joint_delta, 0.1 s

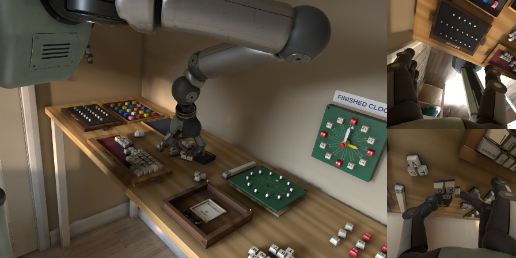R joints 84 62 -116 131 -52 -37 49, 421 -241 889, 34 8 -94, -15 99 3, 29, tips 0 -25 145, 23 77 145, 0 22 146, -23 87 141. L joints -36 138 27 117 -55 24 -120, 477 320 1083, 0 0 -100, 0 -100 0, 126, tips 0 76 145, 23 -74 147, 0 -74 147, -23 -74 147. Torso joints 809. Base. Camera -318 -627 1317, 82 41 -39, 49 -86 12

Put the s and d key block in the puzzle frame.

R484359522505389452751486t500507497i500501500m500488496r500500500 L499499499500501499500500 B500500500
